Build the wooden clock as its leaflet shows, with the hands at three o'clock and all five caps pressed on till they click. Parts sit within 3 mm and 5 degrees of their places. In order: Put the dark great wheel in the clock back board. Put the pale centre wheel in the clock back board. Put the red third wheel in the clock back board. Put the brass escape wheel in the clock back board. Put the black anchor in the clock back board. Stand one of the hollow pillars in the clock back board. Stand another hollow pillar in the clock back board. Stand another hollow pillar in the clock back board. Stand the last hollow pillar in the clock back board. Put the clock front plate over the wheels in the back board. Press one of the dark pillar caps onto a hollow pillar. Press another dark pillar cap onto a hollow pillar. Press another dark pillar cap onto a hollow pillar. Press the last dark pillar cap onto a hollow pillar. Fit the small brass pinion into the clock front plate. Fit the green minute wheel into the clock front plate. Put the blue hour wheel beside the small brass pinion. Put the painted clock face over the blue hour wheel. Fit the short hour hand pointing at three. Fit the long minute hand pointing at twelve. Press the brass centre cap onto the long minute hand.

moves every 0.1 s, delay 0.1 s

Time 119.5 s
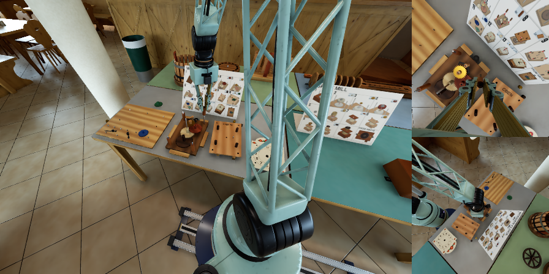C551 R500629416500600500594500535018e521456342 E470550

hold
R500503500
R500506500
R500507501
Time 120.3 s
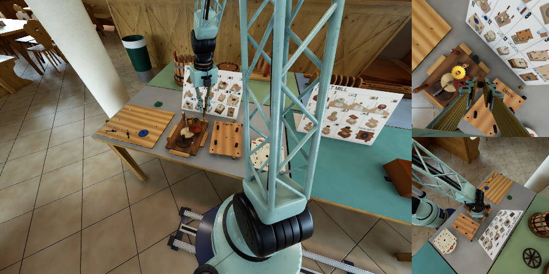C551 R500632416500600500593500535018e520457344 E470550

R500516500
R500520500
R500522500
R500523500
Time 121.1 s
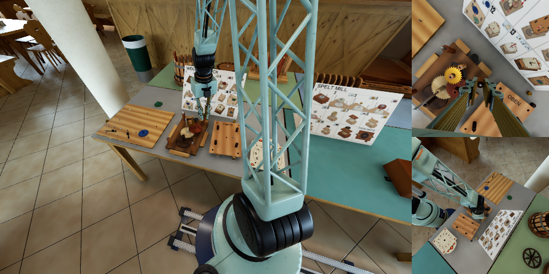C551 R500647416500600499593500535018e517464355 E470550

R500506500
R500503500
R500501500
hold
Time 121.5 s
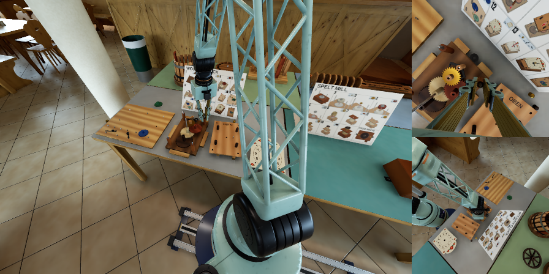C551 R500650416500600500593500536018e517465357 E470550

hold
R500501500499500500518
hold
hold
hold
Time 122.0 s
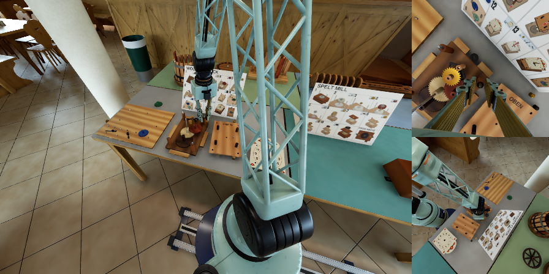C551 R500651416500600499593500535035e517466357 E470550

hold
hold
R500495500
R500487500
R500479500
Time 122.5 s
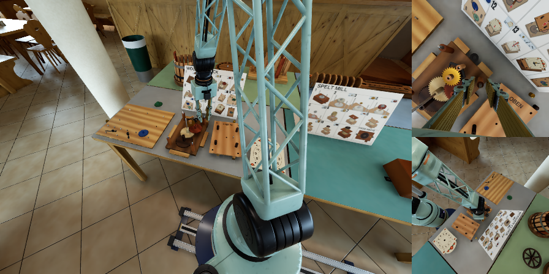C551 R500650416500600499593500535036e517465357 E470550

R500475500
R503475499500502500500
R509478496500505500500
R520485493500509500500
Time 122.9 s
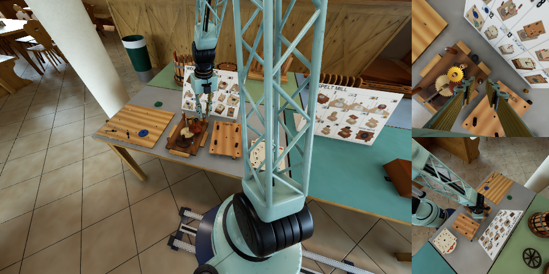C551 R500640416500600500594500535036e519460350 E470550

R531494488500513500500
R539502486500517500500
R543508484499519500500
R544511484499518499500
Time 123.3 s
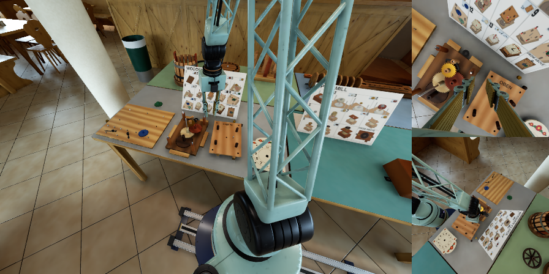C551 R512637412499600500598501517036e526456344 E470550

R542512484500517498500
R536511485500516498500
R530509488499513498500
R523507492499509498500
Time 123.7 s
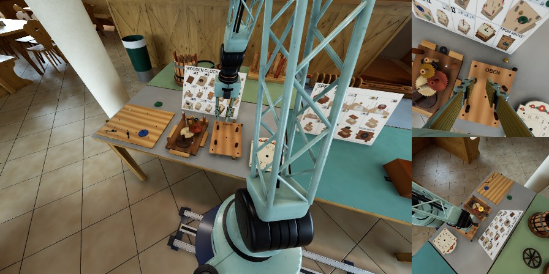C551 R529641405498600501600502492036e535456344 E470550

R516504494
R510502496500502498500
hold
hold
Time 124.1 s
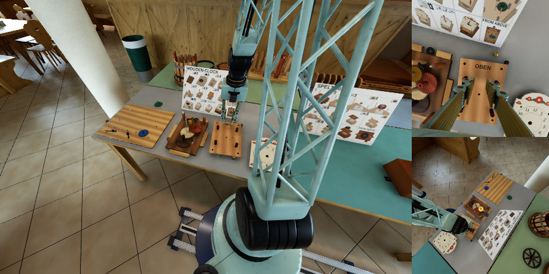C551 R537644402499600500599501483036e539456345 E470550

hold
hold
R500502500500500500540
R500504500500500500540
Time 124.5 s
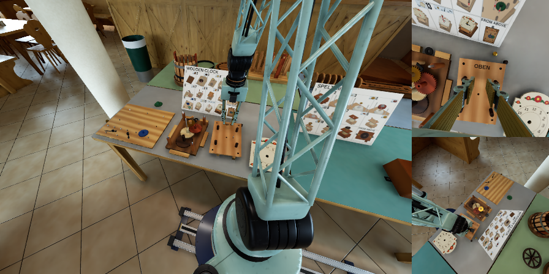C551 R537644402500600500598500483036e539456345 E470550

R501506500500500500540
R500505500500499500540
R500505500500499500540
R500505500500500500540
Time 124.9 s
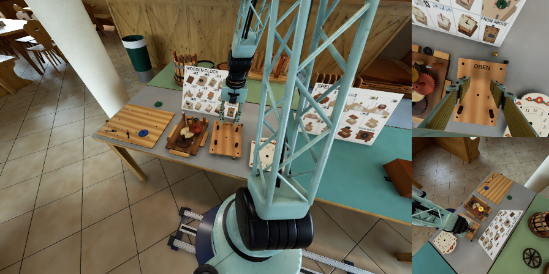C551 R537645402500600500599500483069e539457347 E470550

R501507500500500500540
R500508499500500500540
R500512499500500500540
R500517499500500500538
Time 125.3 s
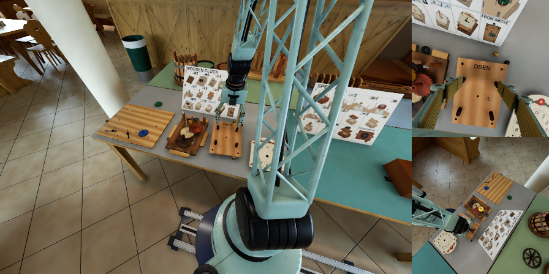C551 R537648402500600500599500484115e539458349 E470550

R501523500
R500525500
R500521500
R500514500
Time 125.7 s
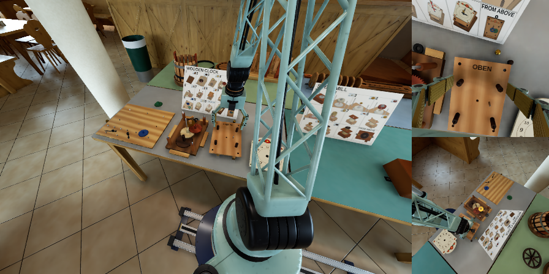C551 R537657402500600499599500483153e539463358 E470550

R500507500
hold
hold
hold
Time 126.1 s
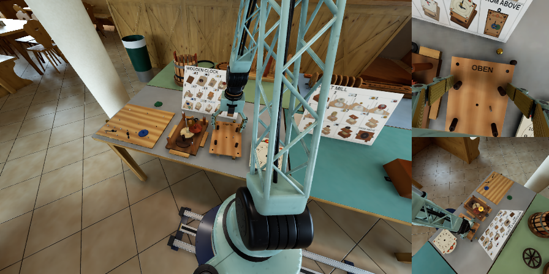C551 R537661402500600500599500483153e538466361 E470550

hold
hold
R500500500500500500473
hold
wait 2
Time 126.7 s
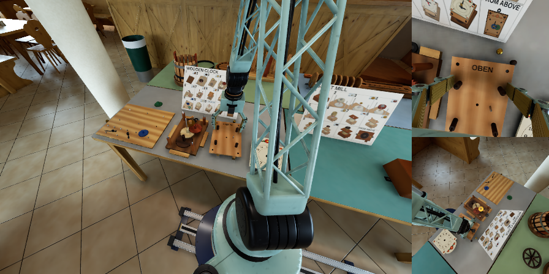C551 R537661402500600500599500484144e538466361 E470550

hold
hold
R500496500
R500488500
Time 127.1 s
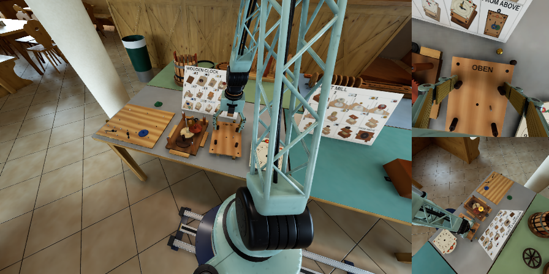C551 R537661402500600500599500483135e538466361 E470550

R499476500
R496463500500501500500
R489453502499502500500
R481449503499503500500
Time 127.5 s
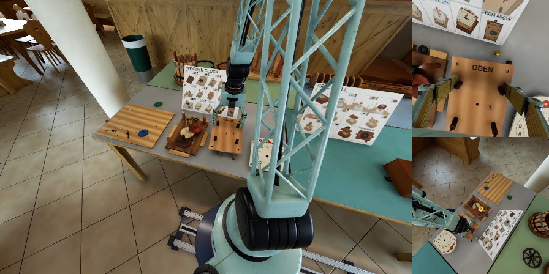C551 R536649402500600501598500482135e538460352 E470550

R472452504
R464456505499502500500
R457464506499503501500
R452470506
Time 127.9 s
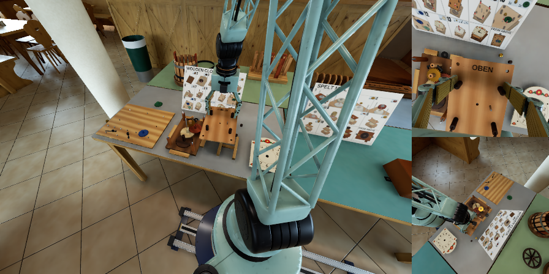C551 R523629404502600501598498479135e533451334 E470550

R447477507499502502500
R444483507499502502500
R444491507499503502500
R446497507
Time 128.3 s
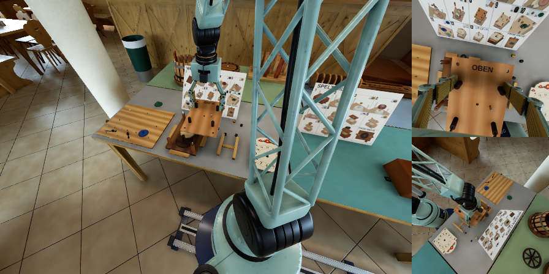C551 R502620407503600500597498475135e525450329 E470550

R452503507499502503500
R461506505
R471508504
R481509503
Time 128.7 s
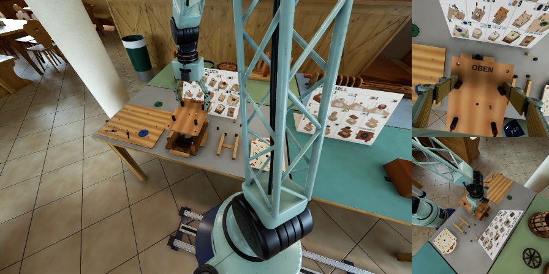C551 R483621409502600499596498472135e515453333 E470550

R490507501
hold
hold
hold
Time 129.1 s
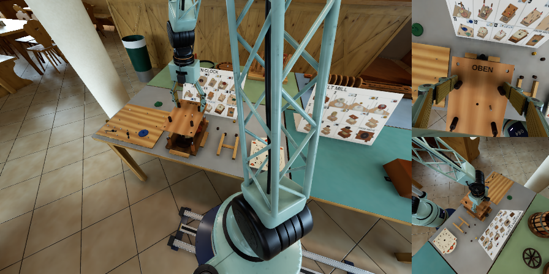C551 R479624410500600500596500472135e512454335 E470550

hold
R499503501498501500500
R499507501498501501500
R500509500498500501500
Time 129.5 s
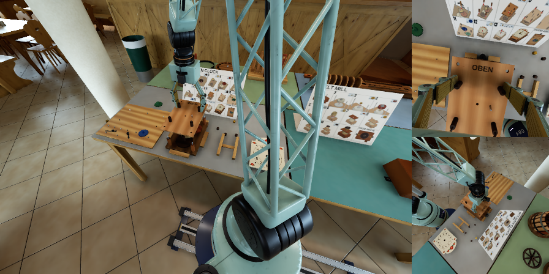C551 R479625410500600499596500471135e512454336 E470550

R500506499
R500505500
R500506500
R500512500
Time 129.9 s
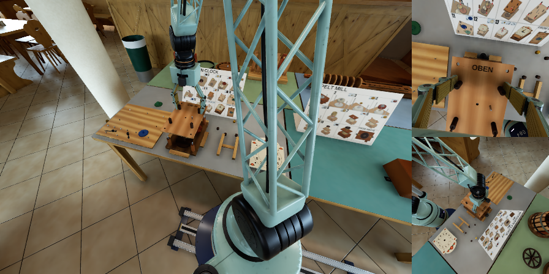C551 R479628410499600498596500472135e512456339 E470550

R500518500
R500523500
R500522500
R500517500
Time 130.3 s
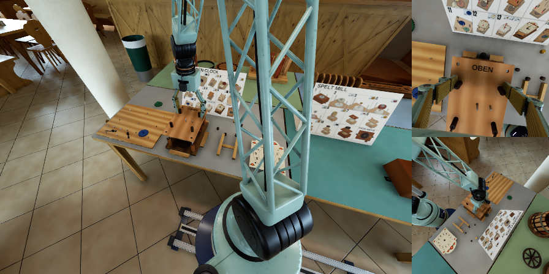C551 R479636410499600498596500472135e509459343 E470550

R500512499
R500507499
R500506500
R500505500
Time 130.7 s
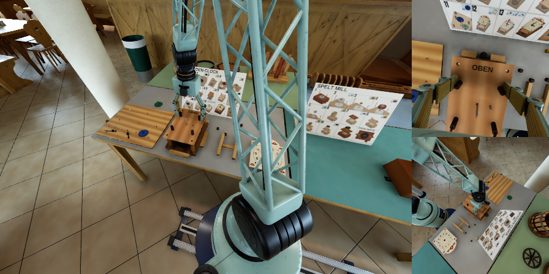C551 R479641410499600498596500472135e508461347 E470550

R500506500
R500506500
R500507500
R500507500
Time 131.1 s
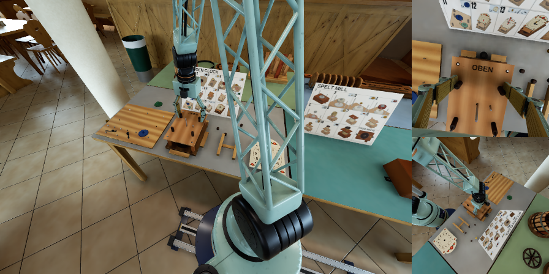C551 R479644410499600498596500472135e507463349 E470550

R500506500
R500503500
hold
hold
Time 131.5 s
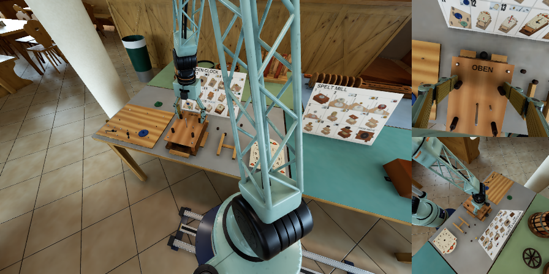C551 R479646410499600498596500472135e506464351 E470550

R500502500500500500517
hold
hold
hold
hold
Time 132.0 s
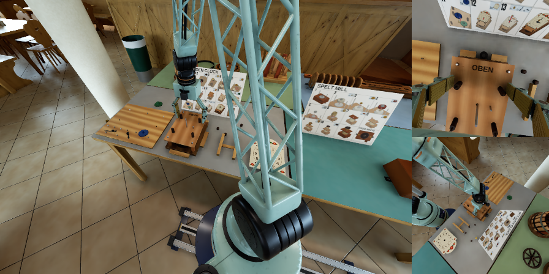C551 R479647410499600498596500472152e506464351 E470550

hold
R500495500
R500487500
R500479500
R500475500
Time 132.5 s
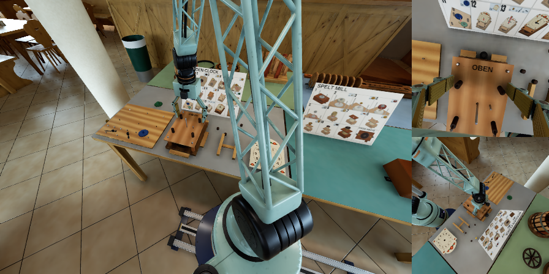C551 R479644410499600498596500472152e507463350 E470550

R504475500
R510477500
R522484500
R536494499
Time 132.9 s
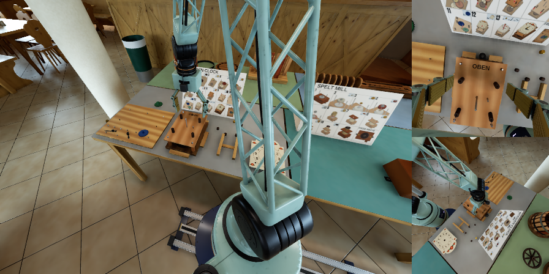C551 R481634410499600499596500472152e511458343 E470550

R547503499
R552509500501501499500
R552511499
R550512499501500498500
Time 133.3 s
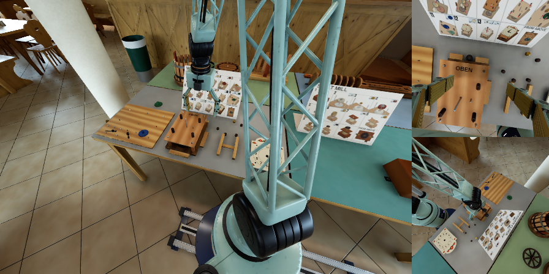C551 R499634410498600499596501471152e520456342 E470550

R544511500
R536510499
R527507499
R518505500
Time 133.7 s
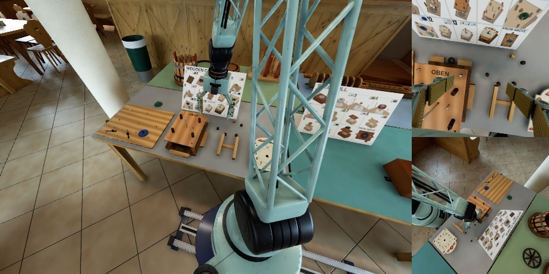C551 R517638409498600499596502471152e529456344 E470550

R511503500
hold
hold
hold
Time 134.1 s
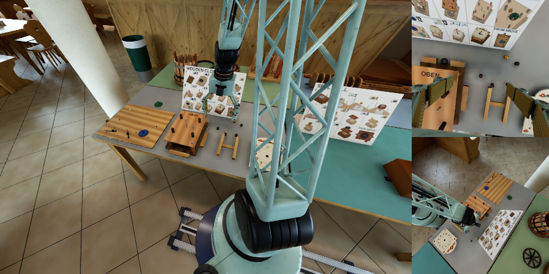C551 R522640409499600499596501472152e532457345 E470550

R500505500500500499460
R500511500500500500460
R500514500501500500460
R500513500501500500460
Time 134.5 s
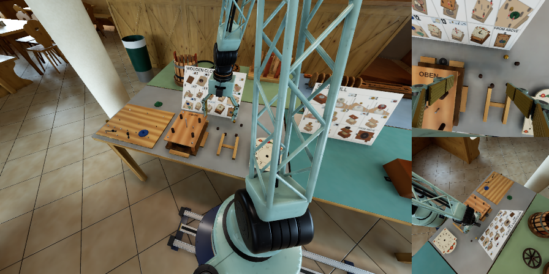C551 R522642409500600499596500471148e531458347 E470550

R500513499501500500460
R500514500500500500460
R500514500500500499460
R500513501500500499460
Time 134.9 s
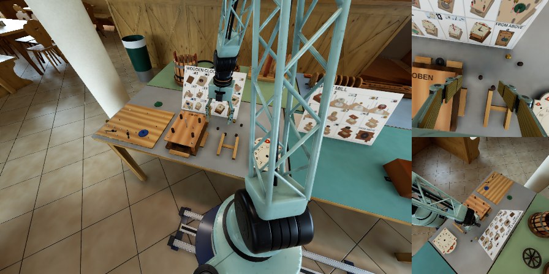C551 R522648409500600500596500472103e530460352 E470550

R500513500500500500460
R501513499501500500460
R501514500501500500473
R500514500
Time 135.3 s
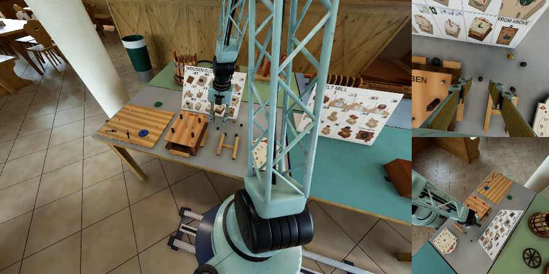C551 R523654409501600500596499471046e529463357 E470550

R500517500
R500519499
R500517500
R500513500
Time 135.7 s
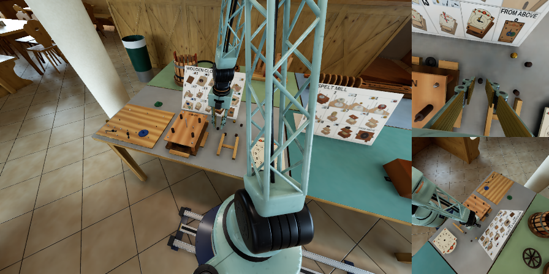C551 R523661409501600500596499471033e529468363 E470550

R500506500
hold
hold
hold
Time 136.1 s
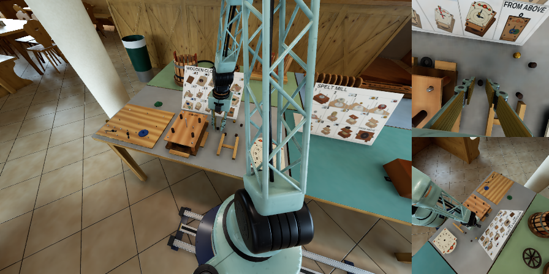C551 R523664409501600500596499471033e528470366 E470550

R500500500500500500475
hold
hold
hold
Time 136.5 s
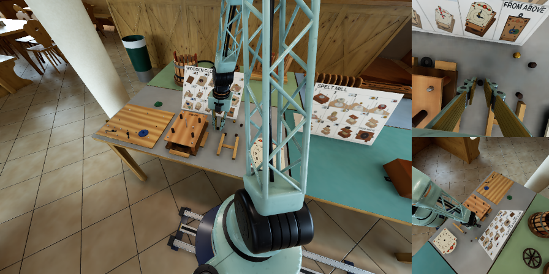C551 R523664409501600500596499471018e528470366 E470550

hold
hold
R500499500
R500492500
R499482501
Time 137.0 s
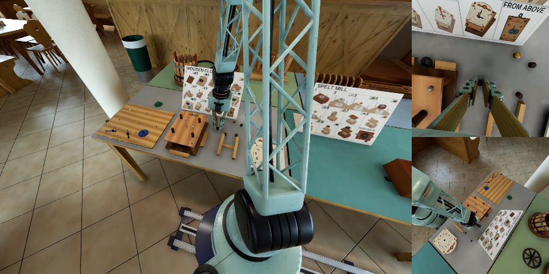C551 R523664409501600500596499471015e528470366 E470550

R497469501
R493461502
R485454505
R476454508
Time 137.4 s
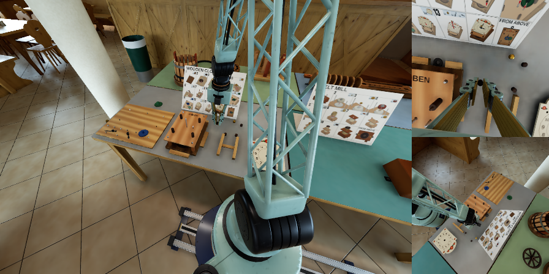C551 R521652410501600501596500471015e529463356 E470550

R465460510
R456468513
R450478515
R447486516
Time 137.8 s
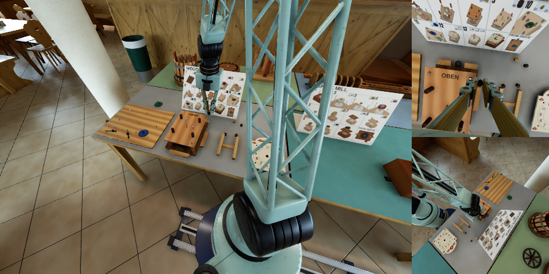C551 R505634414502600501596498471015e523456344 E470550

R445494516
R445500516
R447506516
R451511514
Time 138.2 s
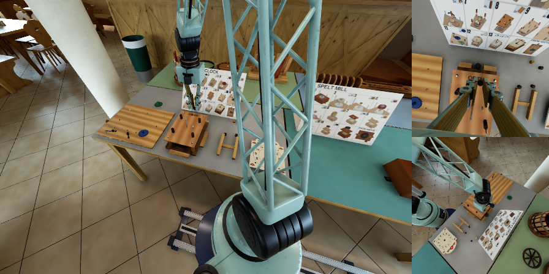C551 R483631421503600500596497471015e512459346 E470550

R459513512
R468514509
R479512506
R487511504
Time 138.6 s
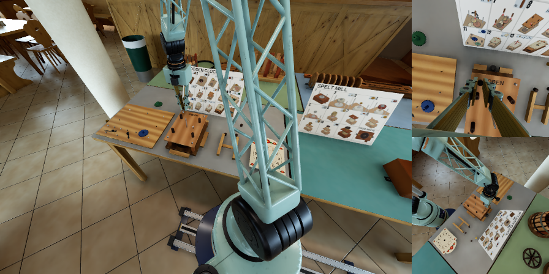C551 R468636426502600500596498471015e502465352 E470550

R494506502
hold
hold
hold
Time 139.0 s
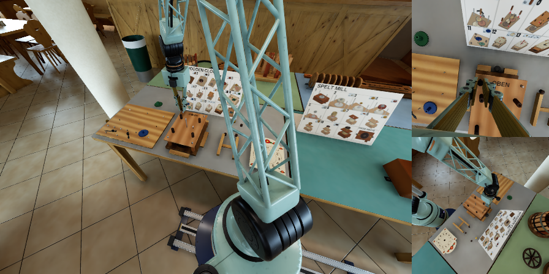C551 R465638426501600500596499471015e500467354 E470550

R500503500
R501506500
R501507500
R500506500
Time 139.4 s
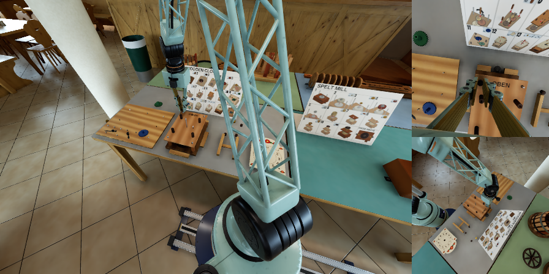C551 R466640426501600500596499471015e500468354 E470550

R499505500
R500506500
R500506500
R500506500
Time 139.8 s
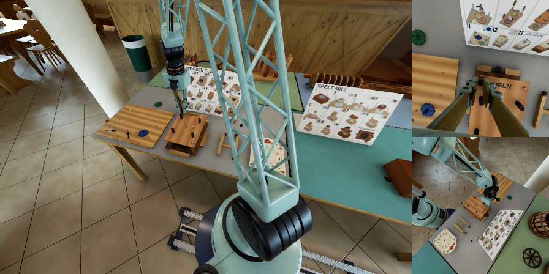C551 R466642426501600500596499471015e499469356 E470550

R500506500
R500507500
hold
hold
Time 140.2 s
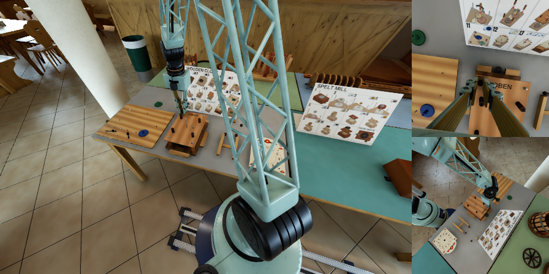C551 R465643427501600500596500471015e499469356 E470550

R500503500
R500501500
R500499500
R500497500
hold
hold
R500497500500500500518
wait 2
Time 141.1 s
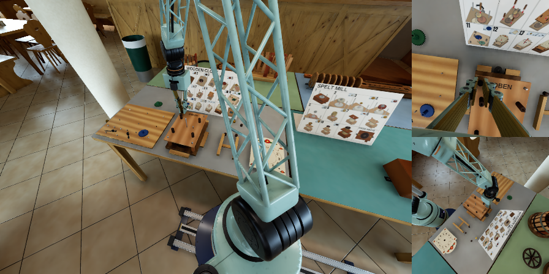C551 R465643426501600500596499471015e499469356 E470550

hold
hold
hold
R501495500
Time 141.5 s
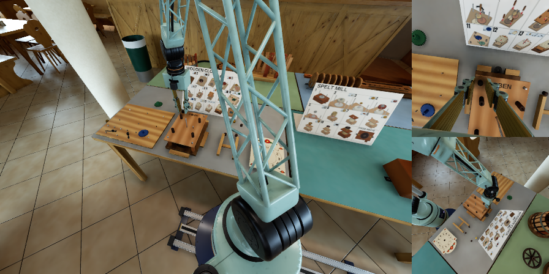C551 R465642426501600500596500471034e499469356 E470550

R502487500
R510483499
R523486498
R538492496
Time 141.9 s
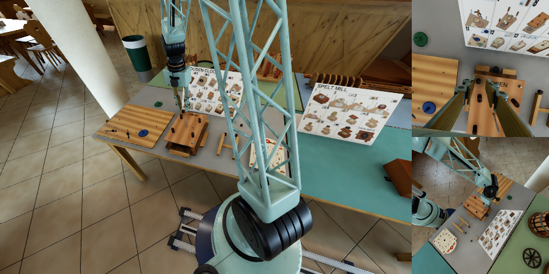C551 R468637426501600501596500472034e501467353 E470550

R549496495
R555501495
R556504495
R557505494
